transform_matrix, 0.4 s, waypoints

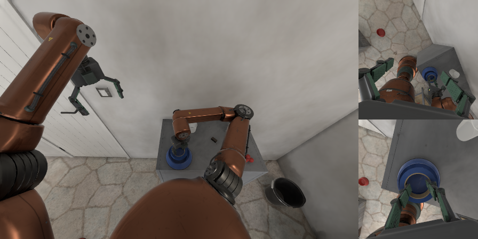R 329 -300 101, 9 -2 -100, -18 -98 0, 56. L 575 -92 469, 0 0 -100, 0 -100 0, 138. Camera 72 -55 825, 47 -45 -76, -69 -72 0
right matrix: 0.979 -0.183 0.092 0.329 -0.182 -0.983 -0.020 -0.300 0.094 0.003 -0.996 0.101; gripper: 0.056
left matrix: 1.000 0.001 -0.001 0.575 0.001 -1.000 0.001 -0.092 -0.001 -0.001 -1.000 0.469; gripper: 0.138

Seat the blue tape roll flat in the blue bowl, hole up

right matrix: 0.980 -0.179 0.086 0.326 -0.179 -0.984 -0.016 -0.297 0.088 0.000 -0.996 0.097
left matrix: 1.000 0.001 0.000 0.575 0.001 -1.000 0.000 -0.092 0.000 0.000 -1.000 0.469
